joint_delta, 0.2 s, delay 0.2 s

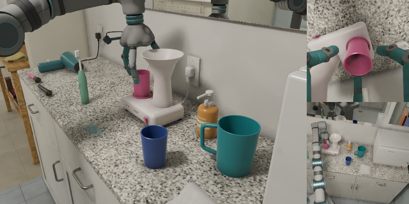R joints -63 69 -12 29 -3 91 -23, 449 649 145, 7 2 -100, 8 100 2, 95, tips 0 -58 179, 49 28 179, -49 29 179. Camera 661 -281 475, -16 89 -42, 99 17 -2

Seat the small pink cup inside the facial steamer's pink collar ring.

R479323548676475410509508t500496500i504502500m496502500
